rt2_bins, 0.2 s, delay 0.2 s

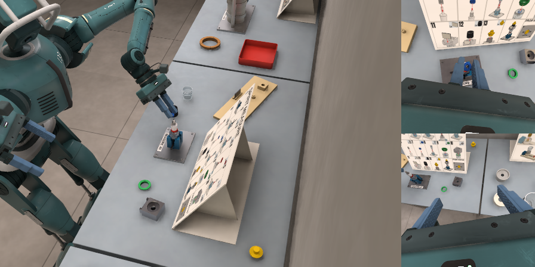R 285 -322 343, 72 17 -67, 29 -95 8, 110. L 463 99 152, 66 -24 -72, -34 -94 0, 16. Base. Camera 818 -903 1092, -18 69 -70, 97 25 1

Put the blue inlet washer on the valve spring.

0 128 128 128 128 128 128 0 129 128 122 128 128 128 221 128 128 128
